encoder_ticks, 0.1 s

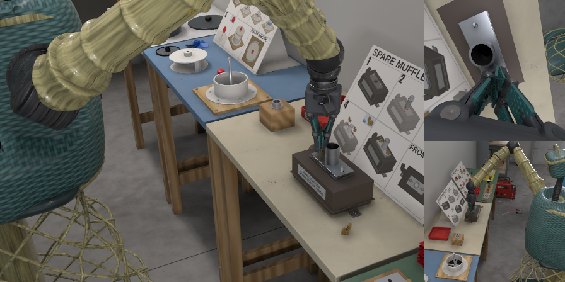R joints 140 40 20 114 -62 -51 -13, 671 -329 117, 0 0 -100, -80 60 -1, 3. Torso joints 662. Base. Camera 44 -1319 812, 28 82 -50, 93 -37 -7
3645,2505,2272,3342,1338,1472,1901,3,662,0,0,2048

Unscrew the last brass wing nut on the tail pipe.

3623,2547,2317,3345,1293,1433,1610,0,662,0,0,2048
